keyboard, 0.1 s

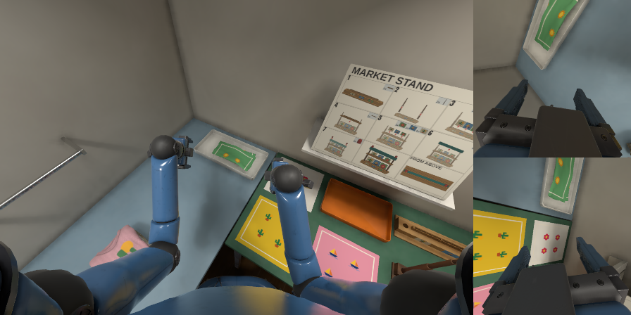R 145 596 385, 5 82 57, 7 -57 82, 94. L -204 596 491, 5 82 57, -7 57 -82, 94. Base. Head 0 52. Camera 856, 0 78 62, 100 0 0

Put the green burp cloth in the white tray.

esc
